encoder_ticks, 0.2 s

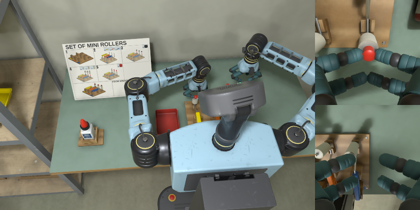R joints 97 54 -91 104 -85 94 -40, 471 -225 1018, 0 0 -100, 0 -100 0, 28, tips 19 -22 109, 19 22 109, -19 22 109, -19 -22 109. L joints 80 12 -88 83 80 -90 -19, 467 -10 915, 0 2 -100, 1 100 2, 11, tips 19 15 109, 19 -12 109, -19 -7 105, -19 7 105. Torso joints 707. Base. Camera -270 203 1992, 54 -2 -84, -7 -100 -2
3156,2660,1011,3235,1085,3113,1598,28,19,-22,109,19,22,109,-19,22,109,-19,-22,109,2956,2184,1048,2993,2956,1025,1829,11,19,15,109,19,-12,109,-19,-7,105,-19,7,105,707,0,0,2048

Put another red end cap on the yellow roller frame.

3156,2660,1011,3235,1085,3113,1598,28,19,-22,109,19,22,109,-19,22,108,-19,-21,109,2957,2186,1049,2995,2957,1025,1828,10,19,16,109,19,-13,109,-19,-8,105,-19,8,105,707,0,0,2048
